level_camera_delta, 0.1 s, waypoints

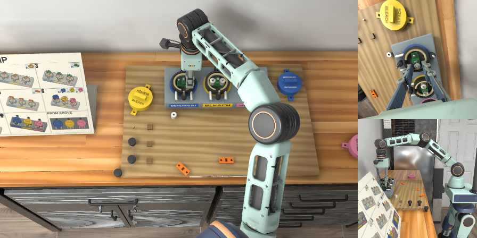R 45 1133 667, 0 100 -1, -1 1 100, 30. Base. Camera 1239, 1 91 42, 100 -1 0

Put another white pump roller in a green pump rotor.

R500499500500500500499 B500500500
